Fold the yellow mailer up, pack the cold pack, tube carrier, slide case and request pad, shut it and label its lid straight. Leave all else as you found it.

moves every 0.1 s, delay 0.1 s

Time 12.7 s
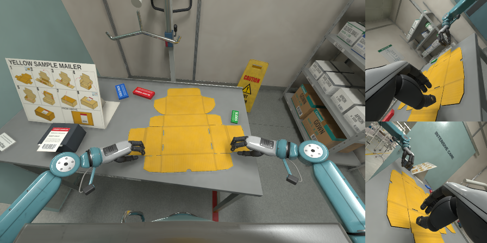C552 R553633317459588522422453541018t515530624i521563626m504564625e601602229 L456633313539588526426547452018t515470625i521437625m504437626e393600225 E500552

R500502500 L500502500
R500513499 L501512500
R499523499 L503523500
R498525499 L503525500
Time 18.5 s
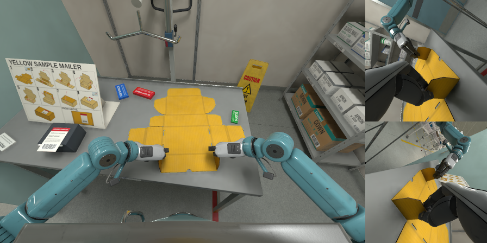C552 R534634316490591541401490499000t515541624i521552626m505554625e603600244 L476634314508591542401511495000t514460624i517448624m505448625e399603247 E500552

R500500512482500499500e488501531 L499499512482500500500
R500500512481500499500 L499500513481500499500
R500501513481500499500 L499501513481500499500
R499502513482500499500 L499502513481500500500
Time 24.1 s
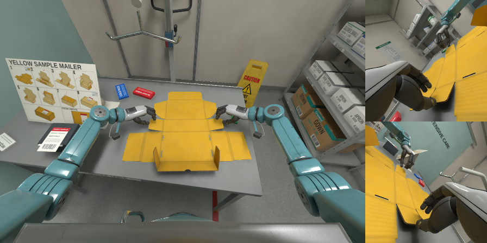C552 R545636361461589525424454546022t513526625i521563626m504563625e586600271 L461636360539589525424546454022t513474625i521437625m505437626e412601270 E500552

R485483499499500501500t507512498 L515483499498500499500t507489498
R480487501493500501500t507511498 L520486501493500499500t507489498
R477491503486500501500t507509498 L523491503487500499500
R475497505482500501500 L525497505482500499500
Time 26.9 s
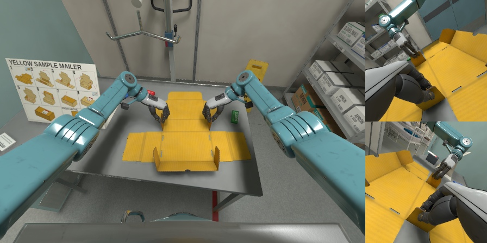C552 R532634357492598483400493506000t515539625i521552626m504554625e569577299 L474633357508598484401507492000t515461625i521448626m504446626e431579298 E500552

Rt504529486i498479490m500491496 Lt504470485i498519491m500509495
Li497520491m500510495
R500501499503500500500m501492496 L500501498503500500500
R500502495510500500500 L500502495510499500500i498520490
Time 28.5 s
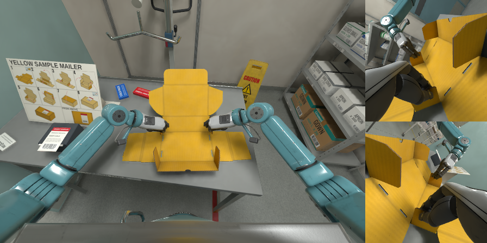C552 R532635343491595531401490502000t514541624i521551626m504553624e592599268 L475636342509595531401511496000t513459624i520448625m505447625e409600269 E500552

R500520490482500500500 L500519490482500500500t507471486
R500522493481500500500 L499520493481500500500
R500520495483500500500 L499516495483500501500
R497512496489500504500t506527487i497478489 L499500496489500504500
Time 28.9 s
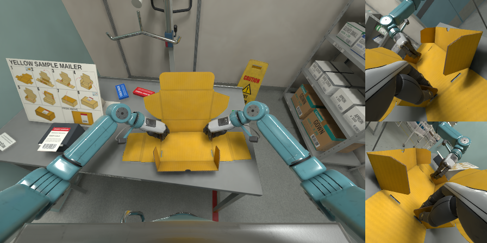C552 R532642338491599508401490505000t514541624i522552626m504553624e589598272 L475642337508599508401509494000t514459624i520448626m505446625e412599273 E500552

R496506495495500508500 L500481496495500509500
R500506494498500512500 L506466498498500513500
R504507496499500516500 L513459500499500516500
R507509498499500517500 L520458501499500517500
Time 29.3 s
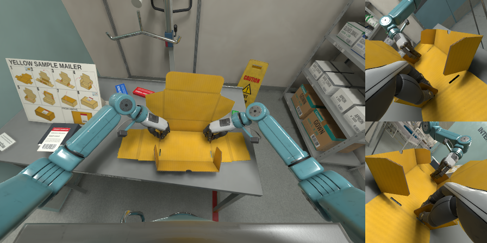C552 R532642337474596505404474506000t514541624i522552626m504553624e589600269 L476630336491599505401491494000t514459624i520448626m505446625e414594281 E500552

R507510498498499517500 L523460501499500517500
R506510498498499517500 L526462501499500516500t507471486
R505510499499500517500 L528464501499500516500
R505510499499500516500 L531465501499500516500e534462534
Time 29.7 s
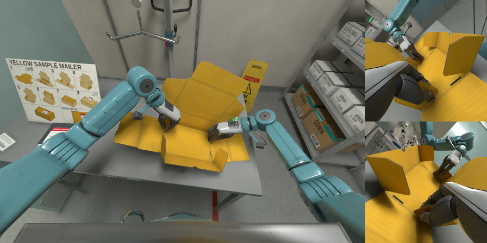C552 R534643336451587505413451505000t514541624i522551626m504554624e587601268 L486614336467594504406467493000t515459624i521447626m505447625e426584294 E500552

R503509499499499513500 L526472501499500513500e523456531
R498504499499499501500 L502497501499500501500e492480510
R493500499499500489500 L479522500499500489500e464511487
R490498499499500483500t508528487 L468534499499500482500
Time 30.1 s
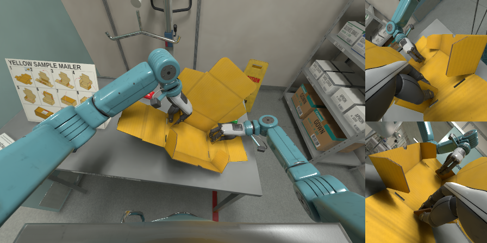C552 R534643336448585504415448505000t513540624i522550625m505555624e586601268 L487611336463593504407463493000t515459624i521447626m505448625e425576299 E500552

R490499499499500482500 L470536499500500481500
R491500499499500482500 L474538500500500482500i498523489m500508496
R491501499500500483500 L478540500500500483500
R490502499500500483500 L480542500500500483500
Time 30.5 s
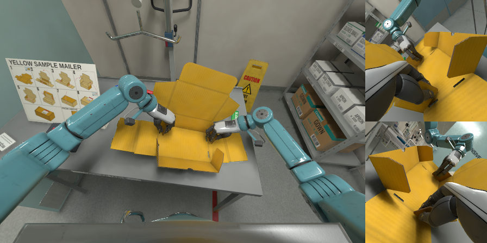C552 R532642336471595505405470505000t513540624i522550626m505555624e589600269 L477627336488599504401488493000t516459624i522446626m505448625e409587286 E500552

R490500499499500483500 L483541500500500483500
R490494500499500482500 L485535500499500483500
R488484500499500482500t509528486 L487526500499500483500
R485471499499500483500 L490515500500500483500
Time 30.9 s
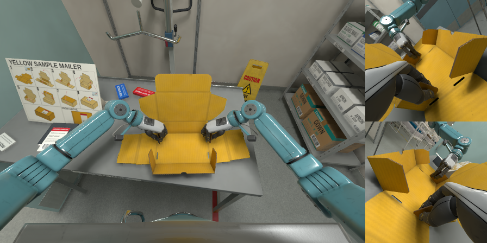C552 R529639336496600504400496505000t514540624i522551626m505554625e588597274 L472641335514599504401514493000t516459624i522447626m505448625e404593275 E500552

R482461500500500483500 L490510500500500484500
R480458501500500483500 L490509500500500484500
R478459502499500483500 L491509501500500483500
R474461501499500483500 L493510500499501483500
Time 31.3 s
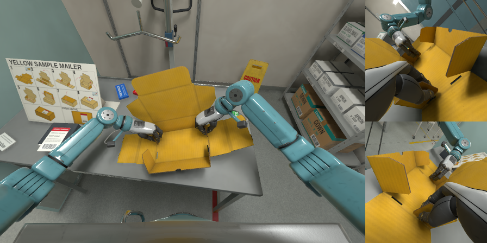C552 R522622336520598505402520505000t515541624i522552626m505554624e581590286 L469642336538592505408538493000t516459624i522448626m505447625e404597270 E500552

R471463501500500483500 L494510500499501484500
R469465501500500483500e466464534 L495509500499501484500
R474472500499500487500t507527487i497476488m500493497e478459531 L497508499499501487500
R497496500499500499500e508481510 L503504499499501499500t506471486i497520490
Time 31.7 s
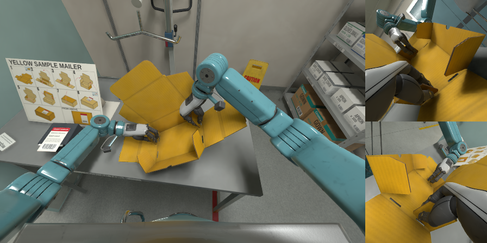C552 R511608336543590505410543506000t515541624i522552626m504553624e569576300 L466643336558581505419558494000t515459624i522449626m504446625e408599269 E500552

R520521501499500512500e535510487 L509500498499501511500
R532534500499500518500 L512498498499501518500
R531536500499500518500 L511498498499501519500
R526538500499500518500 L510499499499501518500
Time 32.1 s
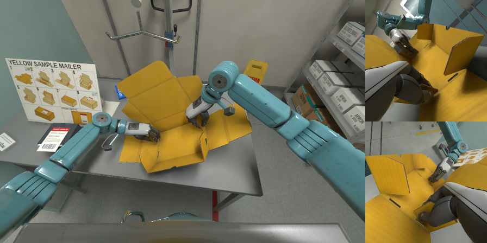C552 R520619336524597504403524505000t515541624i521553626m504553624e584582291 L468642336541591505409541494000t514459624i521448626m504446625e404597269 E500552

R522540501500500518500 L509500499499501518500
R520542501500500517500 L510501499499500518500
R516540502500501515500 L508501501499500517500
R509533507499501513500 L503501507499501514500
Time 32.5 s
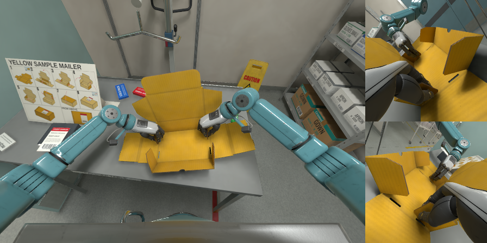C552 R527636336500600504400500506000t515541624i521552626m504553624e592591279 L471642336518598505402518494000t514459624i521448626m504446625e404594274 E500552

R502524513500500509500 L497502514499501510500
R493513520500500505500 L491503521499501506500
R488504522 L488503524
R491505515 L491505517
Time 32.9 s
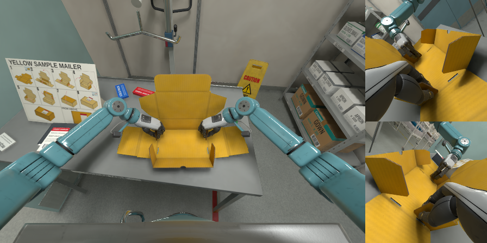C552 R525642343490599504401490506000t515541624i521552626m504553624e587592281 L468642343510599504401510495000t514459624i521448626m504446625e408591281 E500552

R497508507 L495508508
R500507501499501499500
hold
Lt508471486m500511495
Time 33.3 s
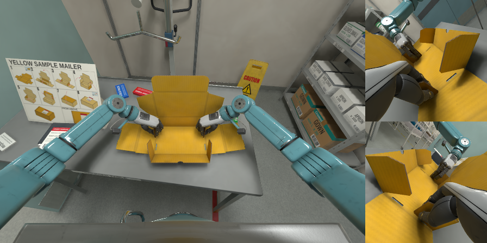C552 R524643345490599504401490507000t515541624i521552626m504553624e585592282 L467643345510599504401510495000t514459624i521448626m504446625e409590282 E500552

hold
Lt508473487m500510495
Lt504486495i499510496m501505498
Rt506526488m500494498 Lt501500500i500499500m501500500
Lt500501500m501499500
L500501501t500502500i500499500m500499500
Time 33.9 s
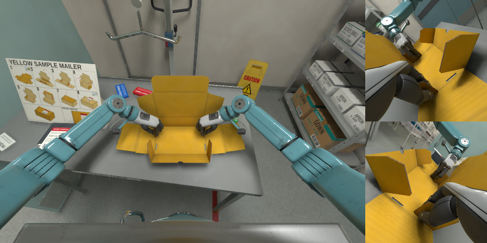C552 R524643345490599504401490507000t515541624i521552626m504553624e585592282 L467643345510599504401510495000t514460624i521447626m504444626e409590282 E500552

L500499500t500502500i500499500m500499500
L500497500t500501500m500501500
L500487499t500505499i500493499m500495499
L500473498t501510500i500486500m500490499e489490502
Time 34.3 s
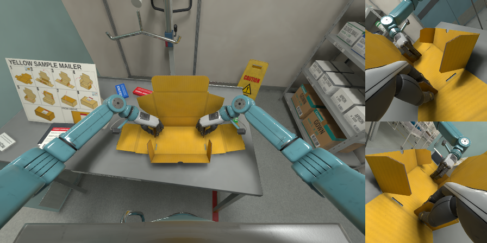C552 R524643345490599504401490507000t515541624i521553626m504553625e585592282 L467642345509600504401509495003t514462624i521445626m504443626e408590282 E500552

L500465497499499499500t501515500i500485500m500487499
L500463496497498497500t501517500i500483500m500486500
L498469495492494493500m500489500
L497478493487489488500t500507500m500493501
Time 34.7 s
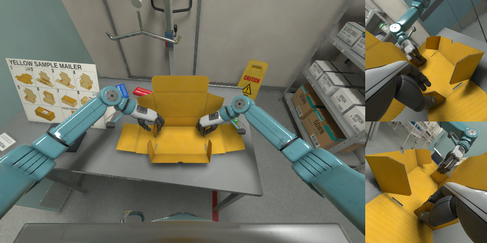C552 R524643345490599504401490507000t515541624i521553626m504553625e585592282 L467628343512599501401512492036t515479624i521427626m504428625e403586282 E500552

L496486491483485484500i500498500
Rt505526488i498475487 L496489491482484482500
L496492491481484482500
L497494490481484482500
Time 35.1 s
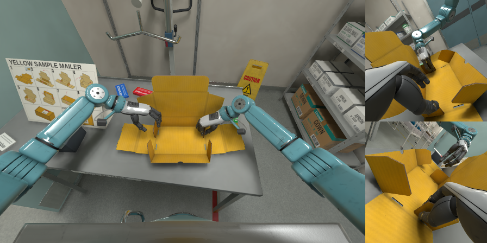C552 R524643345490599504401490507000t515541624i521552626m504553625e585592282 L466621339536592483410529467045t515483624i521423626m504423626e399589275 E500552

L499497489481484482500
L500501488482484483500
L501503487482484483500
L502505486482485482500
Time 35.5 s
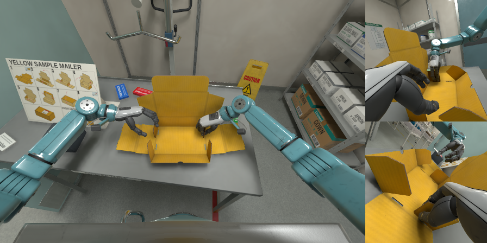C552 R524643345490599504401490507000t515541624i521552626m504553625e585592282 L467620333563573472430537439045t515483624i521423626m504423626e397595265 E500552

L503505486482485482500
L504506486481484483500
L504506486481484483500e501512466
L503506485482484482500e503512465
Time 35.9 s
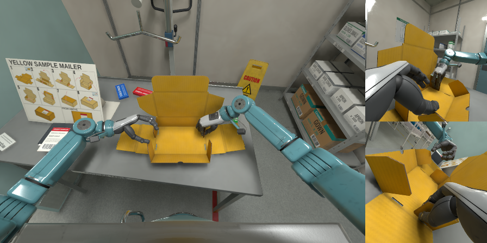C552 R524643345490599504401490507000t515541624i521552626m504553625e585592282 L469621327585546473456531416045t515483624i521423626m504423626e398601251 E500552

L503505485482484482500
L504506485482484483500
L504504489487488487500
L502502495494495494500
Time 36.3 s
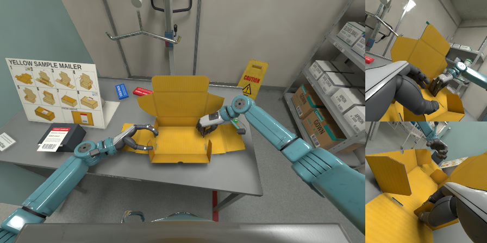C552 R524643345490599504401490507000t515541624i521552626m504553625e585592282 L471622321597517486483515403045t515483624i521423626m504423626e401605237 E500552

hold
hold
L500501500500500500500
hold
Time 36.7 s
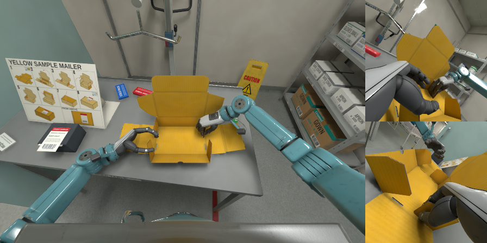C552 R524643345490599504401490507000t515541624i521552626m504553625e585592282 L471622321598514488486513402045t515483624i521423626m504423626e401605236 E500552

Rt504526488 L500502501
L500508502
L500514504
L501514505
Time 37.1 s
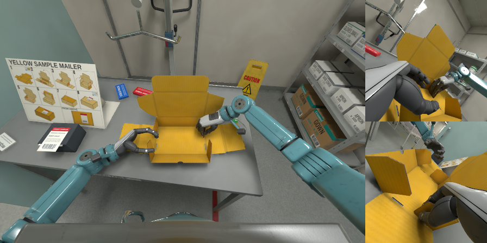C552 R524643345490599504401490507000t515541624i521552626m504553625e585592282 L471624321598514488486513402045t515483624i521423626m504423626e403606237 E500552

L501511507
L500506511
L500502514
L500501517
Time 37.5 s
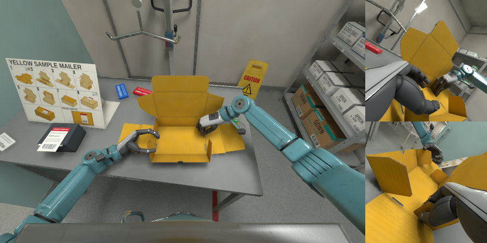C552 R524643345491599504401490507000t515541624i521552626m504553625e585592282 L471627325598514488486513402046t517484624i521423626m504423626e405607241 E500552

L501501518t496499500
L501503518
L501504518t495499500
L501506518500501500500t494499500
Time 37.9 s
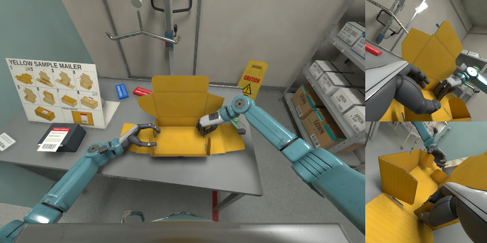C552 R524643345490599504401490507000t515541624i521552626m504553625e585592282 L471627332598514488486513402046t519484625i521423626m504423626e408607247 E500552

L501508517500503500500t493499500
L503510516501507501500
L504511513501509501500t492500499
L503509508t491501499
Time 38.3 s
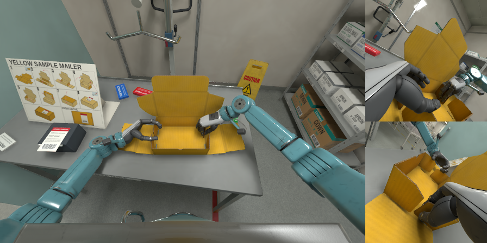C552 R524643345491599504401490507000t515541624i521552626m504553625e585592282 L472629338597514481479513403043t519482625i521423626m504423626e412606259 E500552

L501506502500502500500t490502499
hold
Lt490503499
Lt490504499m499499499
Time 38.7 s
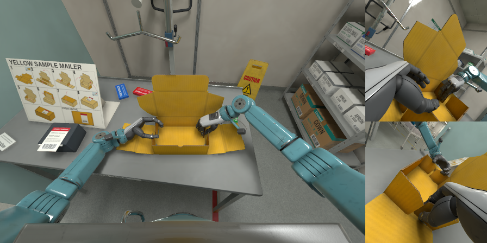C552 R524643345490599504401490507000t514541624i521552626m504553625e585592282 L473629339597514478476513404042t517481624i521423626m505424626e412606261 E500552

Rt504524489i498477488 Lm499498499
Rt502512496i499488495m501497499 Lt490504499
Rt500499500i501500500m500500501 Lt490504499
R500503501i500501500m500501500 Lt490505499
R500502500t500499500i499501500m499502500 Lt489505499m499499501
